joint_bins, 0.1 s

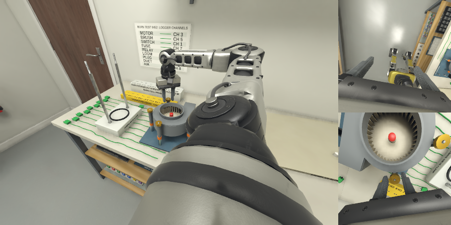R joints 60 101 -65 91 -85 85 -142, 303 -581 155, 0 0 -100, 73 68 0, 35. L joints 155 41 -111 105 -38 102 -119, 300 164 442, 0 0 -100, 0 -100 0, 110. Torso joints 407. Base. Head -66 38. Camera 75 -79 493, 32 -72 -61, -91 -41 0

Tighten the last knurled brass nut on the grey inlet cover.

127 128 129 128 128 128 106 81 128 128 128 128 128 128 128 255 128 128 128 128 128 128
